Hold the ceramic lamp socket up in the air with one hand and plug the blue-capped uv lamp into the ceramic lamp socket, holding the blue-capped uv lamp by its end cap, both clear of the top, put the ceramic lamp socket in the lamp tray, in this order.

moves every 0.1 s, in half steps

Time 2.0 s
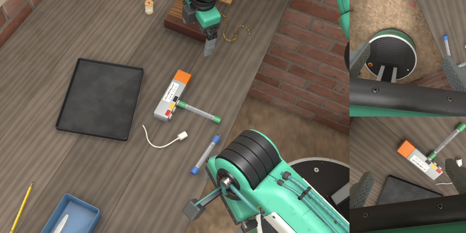C562 R525713426500600501543501410110e597651484 L532688305500600500457500590110e601648243

R503498500500500500460 L504498499500500500460
R503502492500500500460 L503504503501498499460
R501510482500498500460 L503514511503496497460
R498524465500496500466 L501532524506492497460
R497540446500494500500 L502548538508486494470
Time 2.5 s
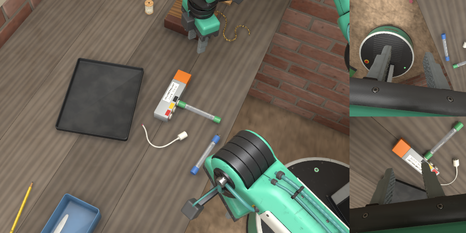C562 R525716421500600501545501410040e594653483 L532693309502600503453498588040e599650244

R494550432500494500500e435542486 L502560547511482491500
R494552429499494501500e435522475 L502564549513482490500
R494552426499492501500e440466452 L503564551513482490500
R494554418499492501500e433438431 L504568555513480490500
R494560410499492501500e423448421 L504576561513480487500
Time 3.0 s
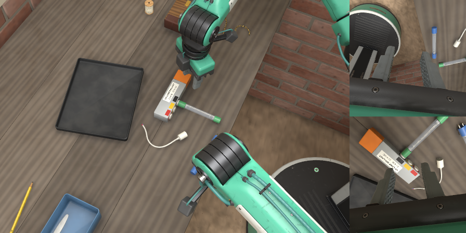C562 R522731401500600501550501414040e577650473 L532711323510598515438495578040e593661249

R491566412497492500500 L502582564514478486500
R491570418497492500500 L502582566513478484500
R493566428499494501500 L502582566513478484500e476562538
R497556443499496501500 L503580565513478484500e479558541
R498542462 L504574561511480486500
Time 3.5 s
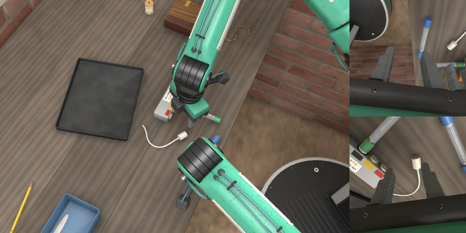C562 R520749382501600501555500417040e558645453 L532734340521593529423497563040e587677258

R499526479 L502560549508482489500
R501510490 L502544535506488491500
L503528523506492494500
R503498497 L503512511
R501498499
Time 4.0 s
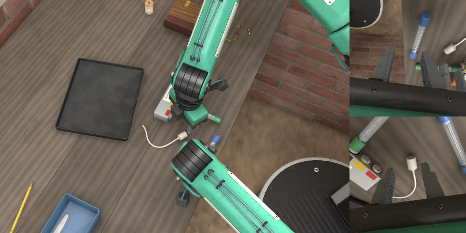C562 R519752380500600500555500417040e555646449 L532743348524591535417500556040e585686263

L503498500500500500500
hold
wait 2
R504496499 L504498499
R506494500 L506496497
hold
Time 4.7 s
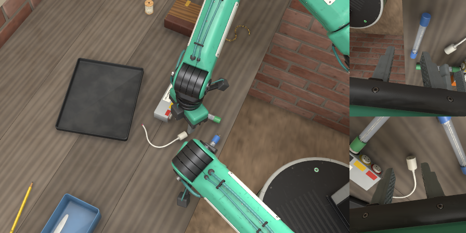C562 R520751380500600500555500417040e556645449 L532743348524591535417500556040e585686263

hold
R501498499 L503498500
hold
R500502497
R499512493500498500500
R493526487
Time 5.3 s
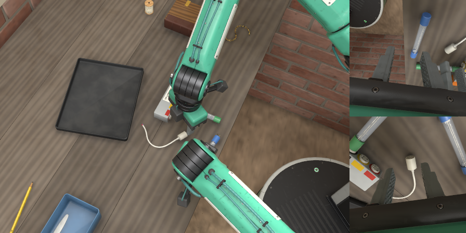C562 R519753379500600500556500417040e555646448 L532742348524591535417500556040e585686263

R489540483
R491544483499500501500
R494542489
R499534496
R501524499
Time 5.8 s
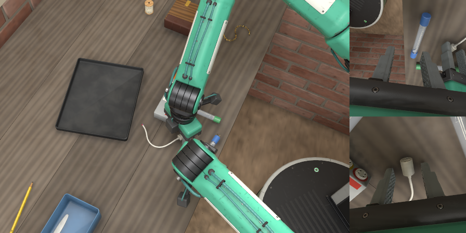C562 R517764376500600500556500417040e548650442 L532743348524591535417500556040e585686263

R503512500
hold
hold
R501498499500498500460
hold
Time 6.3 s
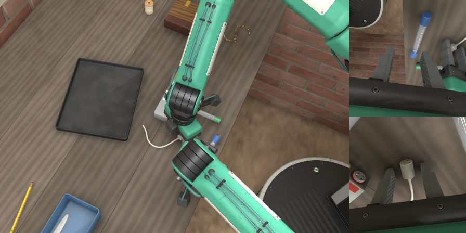C562 R516766376500600500557500418028e548651441 L532742348524591535417500556040e585686263

hold
hold
hold
hold
R503488500
R503474500
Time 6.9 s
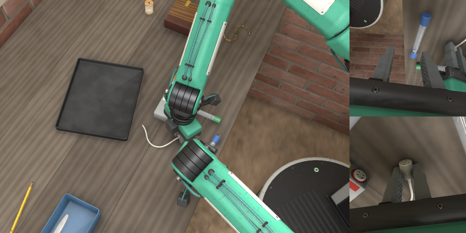C562 R516764376500600500557500418016e548650441 L532743348524591535417500556040e585686263

R503458500500502500500
R501446499500506500500
R500442500499514499500
R497446503497526497500
R493456507496540496500
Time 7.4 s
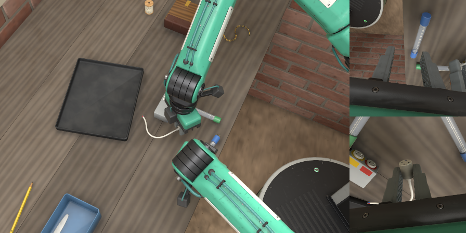C562 R516751377501600498544497410016e553646446 L532742348524591535417500556040e585686263

R492470509494552494500
R490480510493558493500
R489482511491562492500
R489484511491564492500
R490484510493562490500
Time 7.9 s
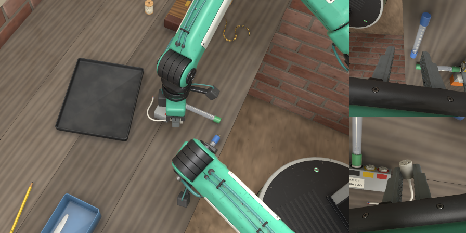C562 R512746380504599489490489401016e557646451 L532743348524591535417500556040e585686263

R490486510493562487500
R489484511493564487500
R489484511494564486500
R490484510494562486500e506494503
R490484510494562483500e504494501
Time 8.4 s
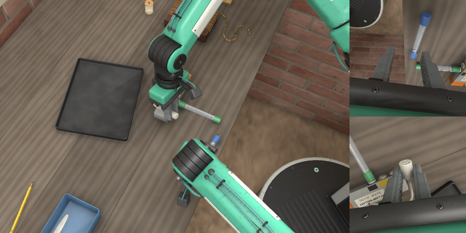C562 R509743383508597479436489424016e560645455 L532742348524591535417500556040e585686263

R489484511496560482500 L501500499
R489484511496562482500 L494510503
R489482511496562479500 L486520509
R490484513496560479500 L480532511
R489484511497560477500 L477538511
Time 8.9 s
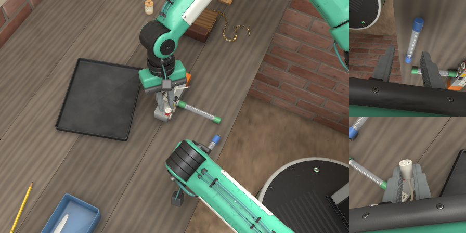C562 R505739386511595469404502471016e562644456 L528748350524591535417500556040e584689267

R490484510499560476500 L482536510
R490484510499558476500e500512508 L487526507
R492484509497552477500e501524518 L494514503
R492486509497544480500e500532523 L500502503
R494488506499532484500e499522513
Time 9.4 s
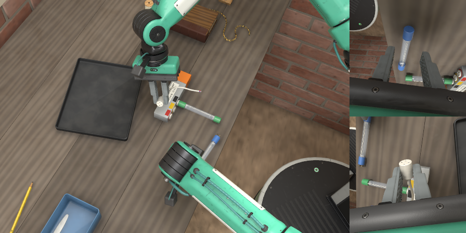C562 R503736388514591462403521515016e564647460 L525753351524591535417500556040e584693272

R499494504500520492500
R503496500500510497500 L503498497
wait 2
R503498500500500500500
hold
R501496499 L503500500
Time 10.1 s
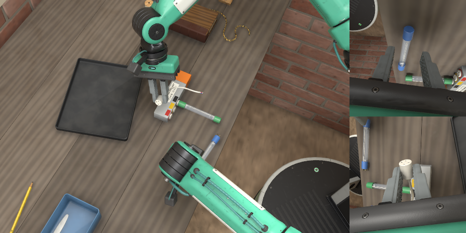C562 R502736389514591460406525524016e564648461 L525753351524591535417500556040e584693272

L503512497e499504510
L503526494
R503498500 L504538493500498500500
L504544496
L503534497
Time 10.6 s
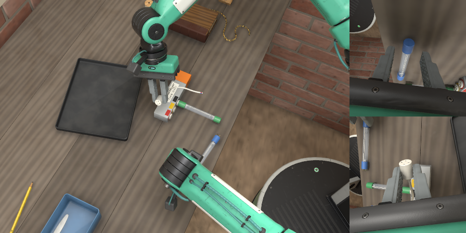C562 R502735389514591460406525524016e564647461 L525761350524591535417500556040e584697273

L504524499
L503510500
L503502500
hold
L503498497500500500460
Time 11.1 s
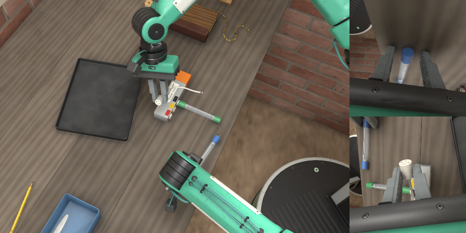C562 R502735389514591460406525524016e564647461 L525764350524591535417500556040e584699273

hold
hold
hold
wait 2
L503488500
L503474500
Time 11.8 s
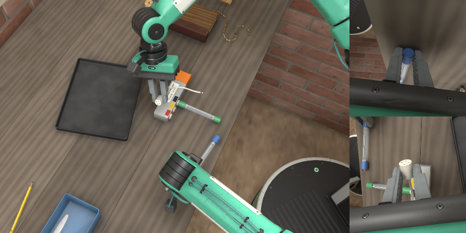C562 R502735389514591460406525524016e564647461 L525764350524591535417500556017e584699273

L501456499500500503500
L496442499501500504500e499466496
L487432499504498513500e497458489
Re496506496 L473430499507498521500e501460479
L459432499510498532500
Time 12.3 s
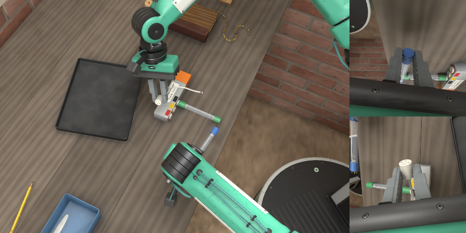C562 R502735389514591460406525524016e564647461 L522749350515591537417491555017e584689269

L448442499513498541500
L438442497514498548500
L435446497513498552500
L435446497510496552500
L434444496509496554500e508476477
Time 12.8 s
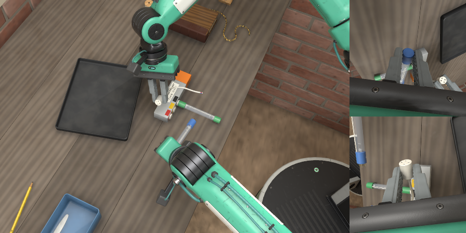C562 R502735389514591460406525524016e564648461 L505735350476585547428452550017e586683260

L435444495509496554500
L438444495507494552500
L446448500504494547500
L459460507503494540500
L475474514501496530500
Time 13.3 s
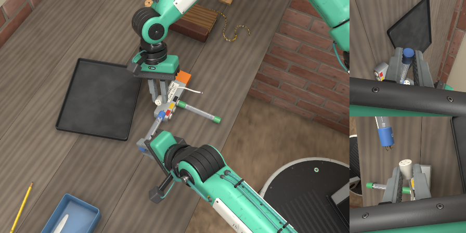C562 R502735389514591460406525524016e564648461 L490722350441564549454423544017e587677257

L489486517501498518500
L499496516501500510500
L504500510
L506500506
hold
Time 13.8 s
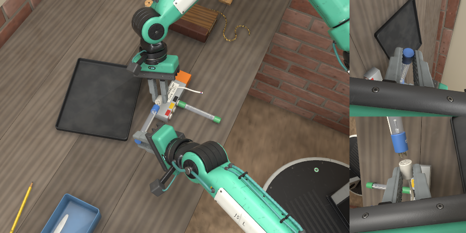C562 R502735389514591460406525524016e564648461 L488720354435558549460419544017e587677259

hold
hold
L503498500499498499500
L503496500497498497500
L503494503494498494500
L503494506493496493500
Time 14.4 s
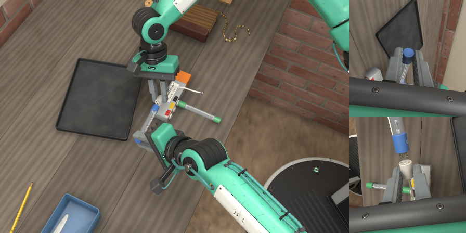C562 R502735389514591460406525524016e564648461 L488720354436560547459421544017e587676261

L504494507494498494500
L504496504496498496500
hold
hold
hold
L504496501
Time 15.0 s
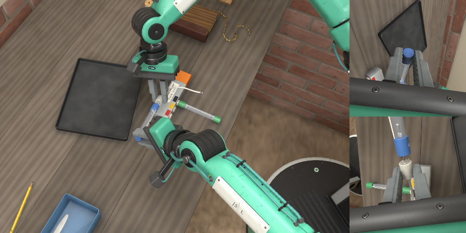C562 R502735389514591460406525524016e564648461 L488720355437565544454424547017e586674264

hold
L504496504500502500500
L506498506
L507500507
L507500507
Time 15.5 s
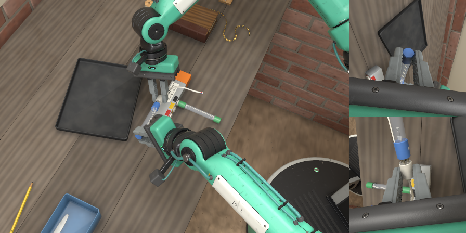C562 R502735389514591460406525524016e564648461 L489720356438565544455424547017e586674264

L506500506
hold
hold
L506500506
L507502510
L509504514
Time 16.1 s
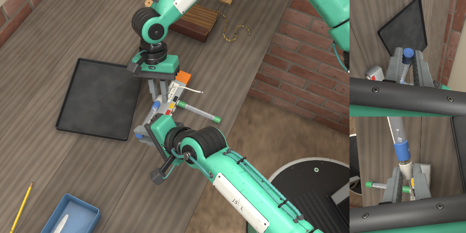C562 R502736389514591461406525524016e564648461 L489720357438565544455424547017e586674265

L510504516
L509504514
hold
hold
R500492492496494504500 L509502511
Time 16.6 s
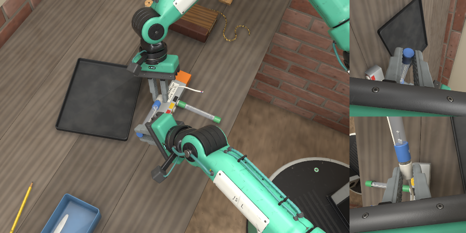C562 R502736390514591461406525524016e564648461 L489721358437565543455424547017e586674265

R500492492494490506500
R501492490490500504500
R501492490489512500500 L507502513
R503490492499514496500
R503490492508512494500 L509504514
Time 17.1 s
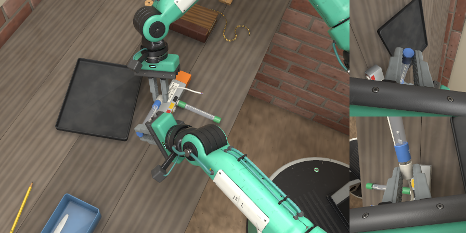C562 R502736390513589457406525524016e565650462 L489721358437565543455425547017e586674266

R501490490511500497500
R500490492510488501500
R499492493499484507500
R497494492486490509500
R500494492480502506500 L510504516
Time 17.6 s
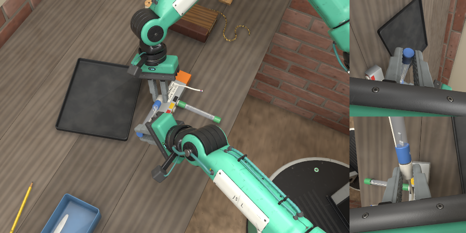C562 R502736390515592463405524521016e564648460 L489721358437565543455424547017e586674266

R501492490484512501500
R504490490497514497500
R503490492508510494500 L510502510
R500490492511500497500
R499492493507492501500
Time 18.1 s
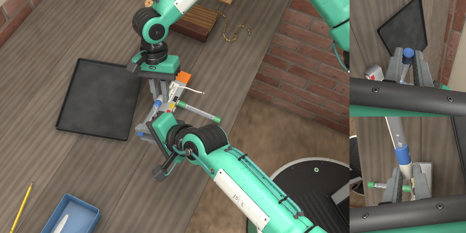C562 R502736390515591462407526527016e564647460 L489721359437565543455424547017e586674266

R499492493499490504500
R499492493492494506500
R500492492492500503500
R501492490496504501500 L510502513
R501492490
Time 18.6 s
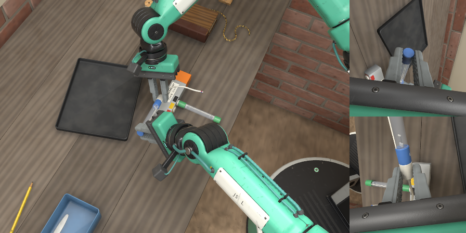C562 R502736390515591462406525524016e564648461 L489721359437565543454425547017e586674266

hold
hold
L507500507
L504498501
L503496494
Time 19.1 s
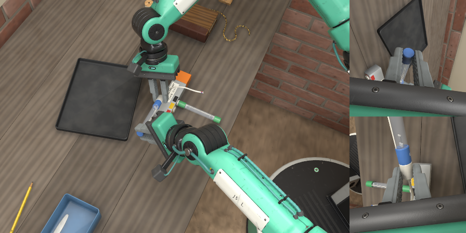C562 R502736389514591461406525524016e564648461 L489721358437565543455424547017e586674266

L501496490
hold
L503496494
L504496496500500500500
hold
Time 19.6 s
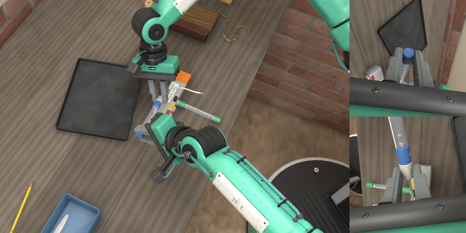C562 R502735389514591460406525524016e564648461 L489721358437564544454424547017e586675265

hold
L503496497500500500525
hold
hold
hold
L504496496
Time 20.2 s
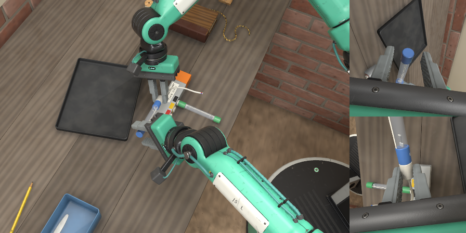C562 R502735389514591461406525524016e564648461 L489720357438565544454424546042e586675265

L506488486e503496492
L510476473e506484483
L511458458
L508444446
L503442452
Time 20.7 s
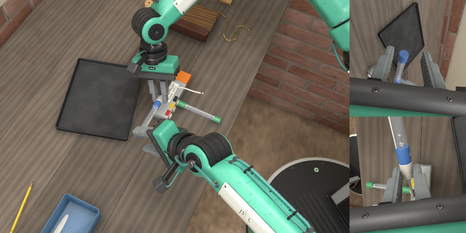C562 R502735389514591461406525524016e564648461 L490714351437564544455424547042e588670257

L498450465
L497470483
L500488494
hold
hold
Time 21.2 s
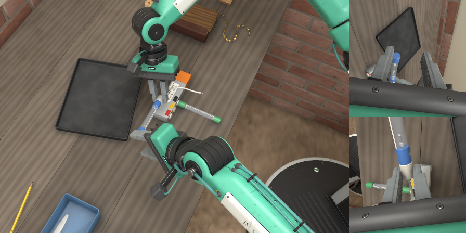C562 R502735389514591461406525524016e564648461 L489706345438565544454424547042e590669255

R493500504503502500500
R480504514506506500500
R463508526513508501500
R446514537517512503500
R429518545521514504500
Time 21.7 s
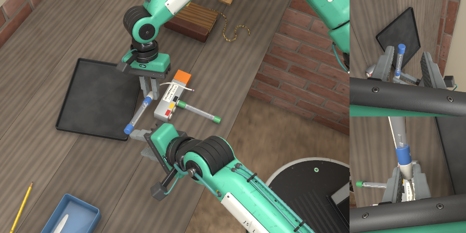C562 R494738394512594467408522531016e561647456 L489706345438565544454424547042e590669255

R420522553525518506500
R414522555528518506500
R417522555527518507500
R420522555527518507500e453530451
R421526554525518508500e453538451
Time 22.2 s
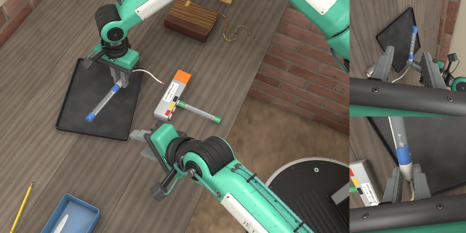C562 R472744408504599489414510550016e550649442 L489706344438565544454424547042e590668254

R435534545518514507500
R449540534514510506500
R468544524510506504500
R480542514
R492532509
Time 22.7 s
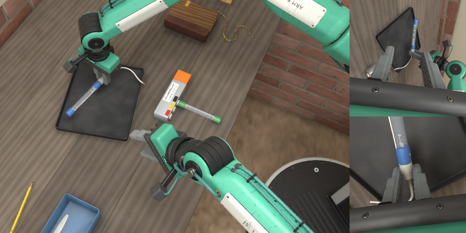C562 R459755417501600500418501557016e541659434 L489706344438565544454424547042e590668254

R496520504
R501508501
hold
hold
hold
